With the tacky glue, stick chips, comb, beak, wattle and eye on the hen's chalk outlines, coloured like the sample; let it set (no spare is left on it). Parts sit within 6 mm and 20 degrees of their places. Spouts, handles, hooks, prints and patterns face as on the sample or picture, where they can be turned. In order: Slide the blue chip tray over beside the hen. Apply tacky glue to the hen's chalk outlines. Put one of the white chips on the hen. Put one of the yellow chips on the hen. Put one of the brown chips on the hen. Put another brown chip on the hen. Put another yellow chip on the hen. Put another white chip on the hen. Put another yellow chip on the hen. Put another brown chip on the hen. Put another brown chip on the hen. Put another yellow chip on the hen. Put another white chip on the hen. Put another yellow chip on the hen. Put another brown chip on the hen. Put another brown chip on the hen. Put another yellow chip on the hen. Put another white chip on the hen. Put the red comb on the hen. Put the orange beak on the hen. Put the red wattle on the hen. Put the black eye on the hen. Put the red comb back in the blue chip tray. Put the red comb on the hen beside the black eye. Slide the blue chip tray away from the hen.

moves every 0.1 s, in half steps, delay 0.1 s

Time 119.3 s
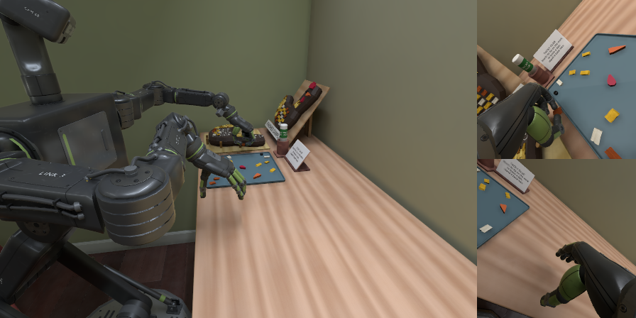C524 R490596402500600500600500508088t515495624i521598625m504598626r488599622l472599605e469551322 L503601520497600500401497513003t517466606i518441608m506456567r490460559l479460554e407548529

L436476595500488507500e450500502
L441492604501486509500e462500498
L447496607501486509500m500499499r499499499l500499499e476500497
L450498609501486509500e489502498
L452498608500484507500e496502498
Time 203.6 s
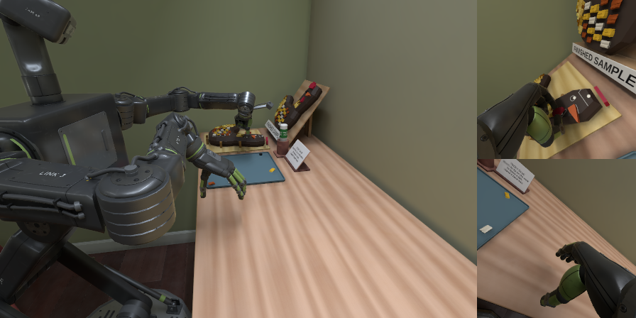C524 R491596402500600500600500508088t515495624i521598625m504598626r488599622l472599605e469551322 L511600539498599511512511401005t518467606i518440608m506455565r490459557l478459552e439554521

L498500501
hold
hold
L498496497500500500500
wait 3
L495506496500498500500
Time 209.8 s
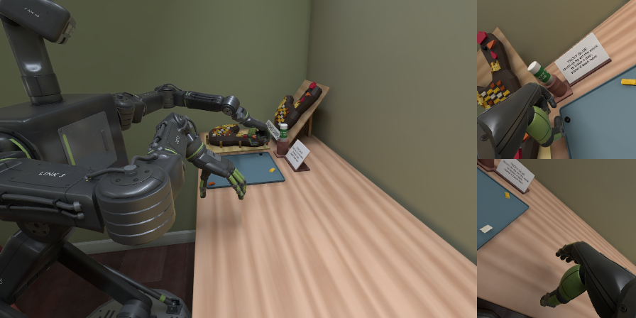C524 R490596402500600500600500508088t515495624i521598625m504598626r488599622l472599605e469551322 L526602513512599502403512478009t518470607i518436607m506456574r490460566l479461560e423550527

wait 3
L496514501
L497532502
L497546507
L497552507
L497544502
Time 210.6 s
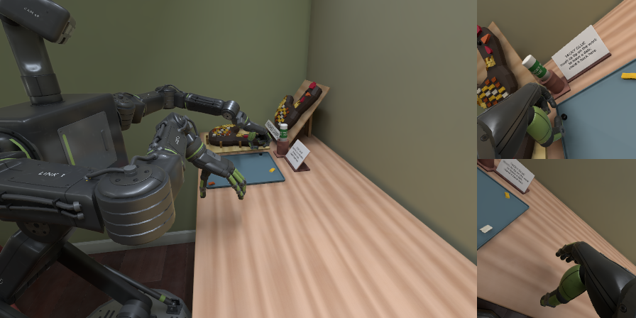C524 R490596402500600500600500508088t515495624i521598625m504598626r488599622l472599605e469551322 L526609514512599502403512478009t518470607i518436607m506456574r490460566l479461560e424551527

L497530500
L499518498
L496512498
L497512500
Lt501502502
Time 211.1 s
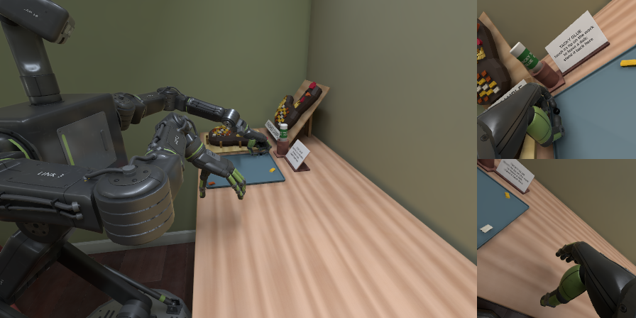C524 R490596402500600500600500508088t515495624i521598625m504598626r488599622l472599605e469551322 L526616514513599502403513478007t517468605i518436607m506456574r490460566l479461560e425553526

Lt501503502
L500510500501500502500t501503503
L499510498t501504503
Lt501504504
hold
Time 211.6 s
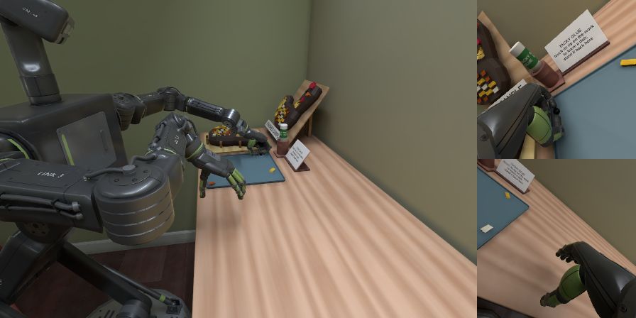C524 R490596402500600500600500508088t515495624i521598625m504598626r488599622l472599605e469551322 L526616514512599503403512478008t517469605i518436607m506456574r490460566l479461560e425553526

L496502498t501504504
L495496496t500499503i500505500
Lt500498502
Lt500497500
Lt500497500i500505500
Lt500497500
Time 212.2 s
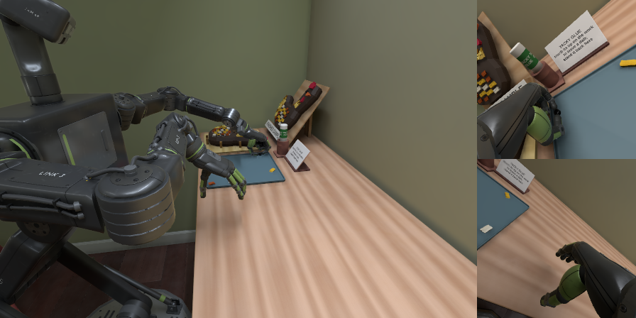C524 R490596402500600500600500508088t515495624i521598625m504598626r488599622l472599605e469551322 L526616514512599503403512478004t517467606i518440608m506457574r490460566l479461560e425553526

Lt500501500i500501500
L499498498t501499499i501502498m500500498r500499498l500499498
Lt501498498m500500497r500500497l501500497
L498496497t501496499i501504498m500500497l501500497
L497482500m500500497r500500497l501500497
L498466504t500497499m500500497r500500497
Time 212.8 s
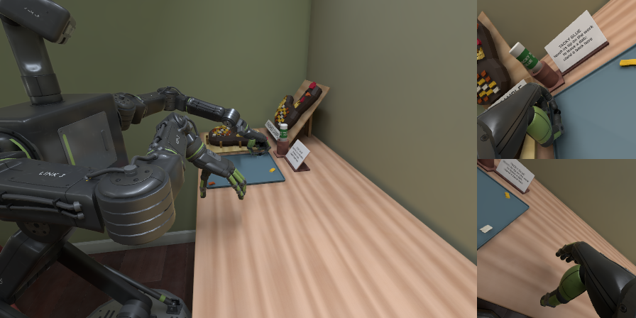C524 R491596402500600500600500508088t515495624i521598625m504598626r488599622l472599605e469551322 L526616514511599503403512478002t518466606i519442607m506456572r490460564l479461557e425553526

L497442520499506498500i500504499m500500497l500500498
L492426540500512497500m500500497r500500497l500500498
L485432565500520497500
L481452583499526498500m500500497r500499498l500499498
L482474592500528497500
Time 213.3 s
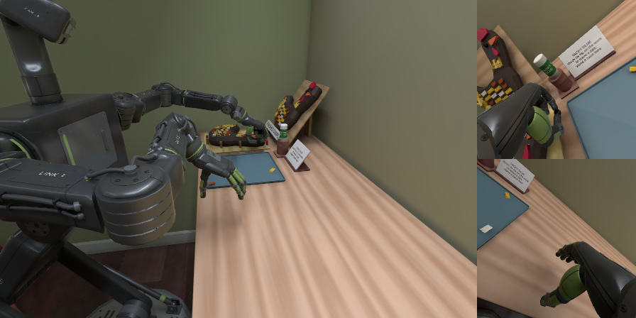C524 R490596402500600500600500508088t515495624i521598625m504598626r488599622l472599605e469551322 L523601525513599501401513490002t518466606i518442608m506456567r490460559l479461554e418548528

L484490588499528496500
L485498572499524496500m500499499r500499499l500499499
L488500555500520497500
L492504533502514499500
L494506516r500499499
